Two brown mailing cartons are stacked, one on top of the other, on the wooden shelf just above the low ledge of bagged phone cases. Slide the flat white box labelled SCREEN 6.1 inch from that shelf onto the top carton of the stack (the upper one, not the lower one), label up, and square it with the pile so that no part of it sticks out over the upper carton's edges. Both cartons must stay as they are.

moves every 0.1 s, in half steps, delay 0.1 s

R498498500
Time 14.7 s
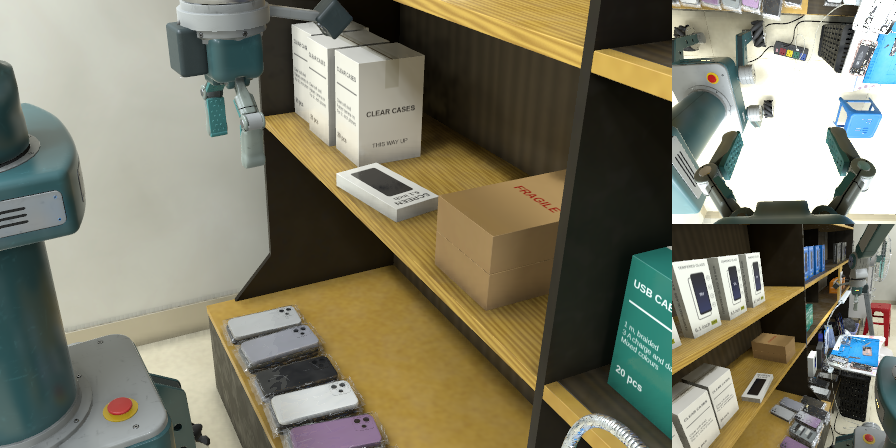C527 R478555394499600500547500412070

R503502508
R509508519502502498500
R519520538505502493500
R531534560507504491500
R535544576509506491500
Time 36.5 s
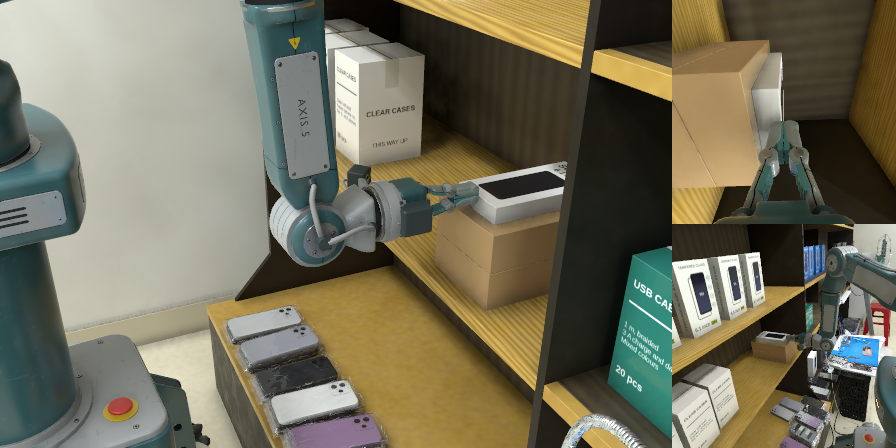C527 R537590447592500540500400500000

R505496503
R505496503
R505496503
R505496503
R505496503
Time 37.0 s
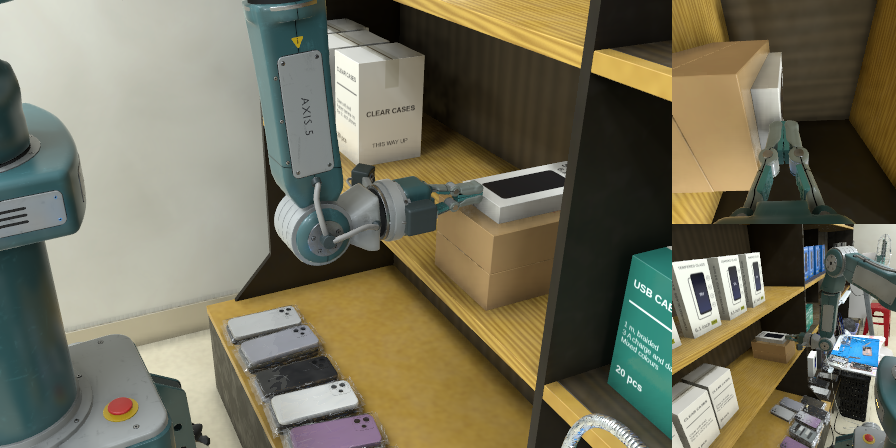C527 R538590447592500540500400500000

R503496504
R503498504
R504498501
R502496502
hold
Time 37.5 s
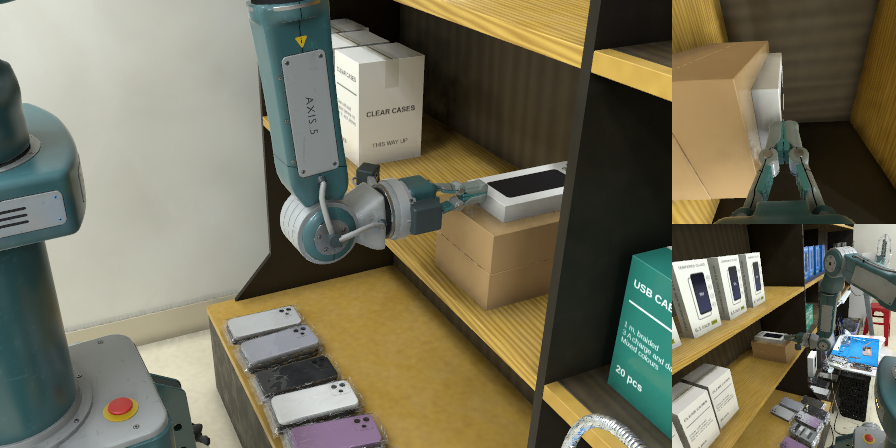C527 R540590448592500540500400500000

hold
hold
R487496496
R472492490
R451486483
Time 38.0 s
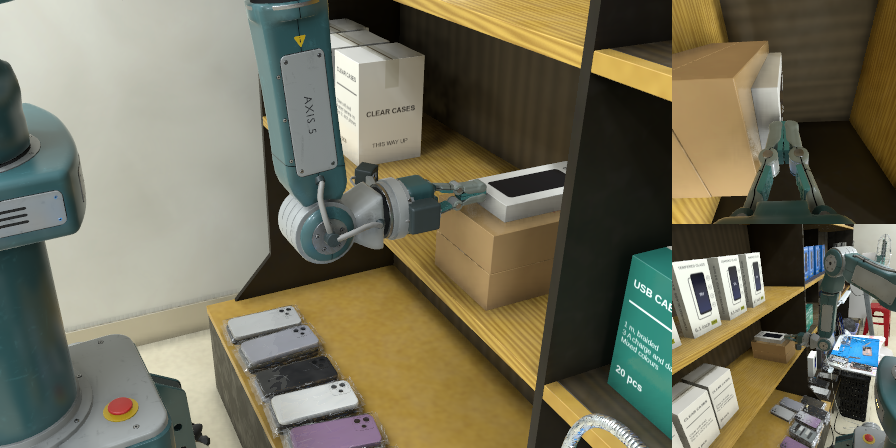C527 R538590448592500540500400500000

R434478479500500498540
R426472476500500498540
R425466480500500500540
R431464485500500500540
R442464488500498500540
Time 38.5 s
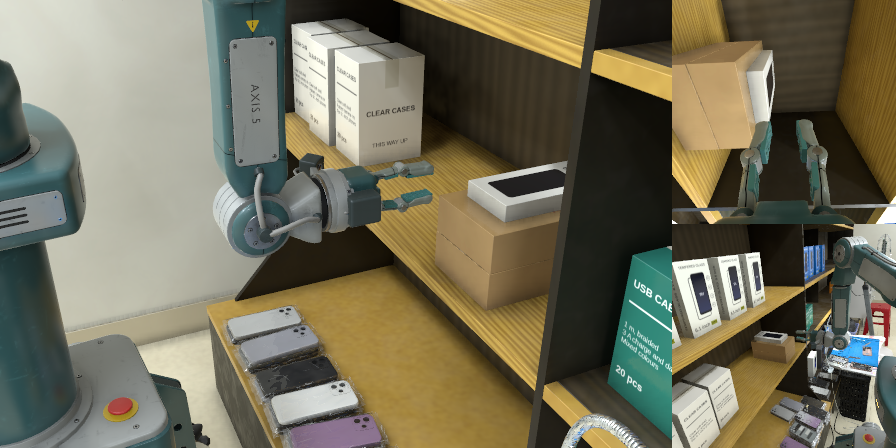C527 R521584442592500539500400500032

R459472494500498500529
R473480498
hold
hold
hold
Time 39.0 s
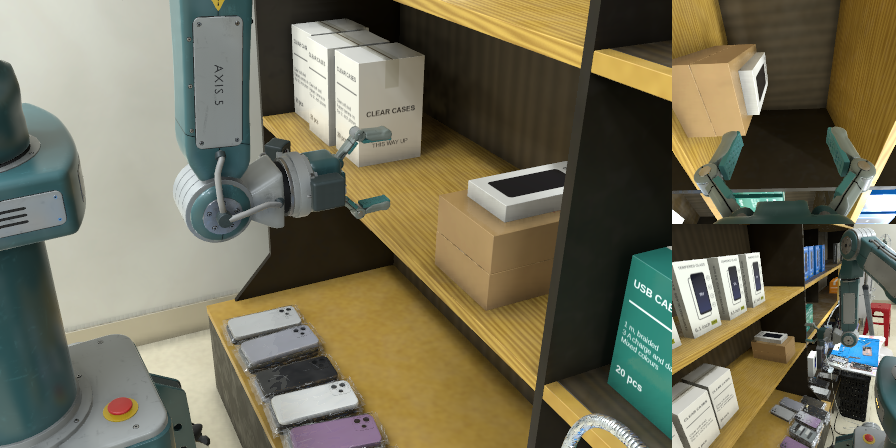C527 R513579441592500540500400500070

R498496500
hold
hold
hold
hold
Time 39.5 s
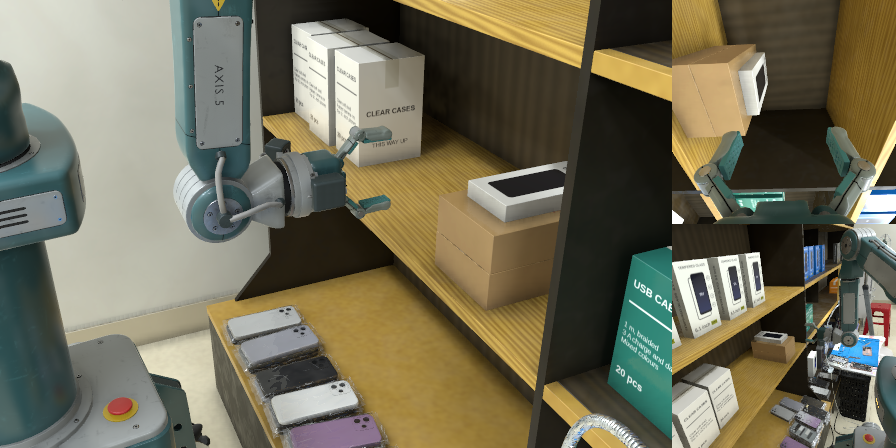C527 R513579441592500540500400500070

hold
hold
hold
hold
hold
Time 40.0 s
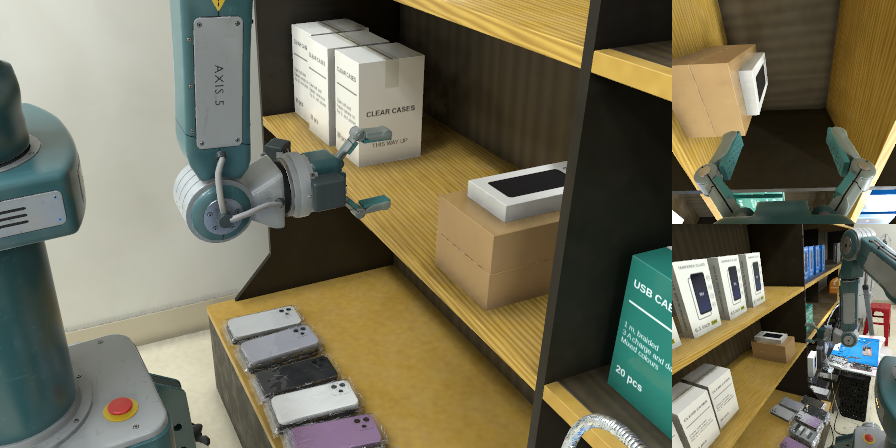C527 R513579441592500540500400500070

done
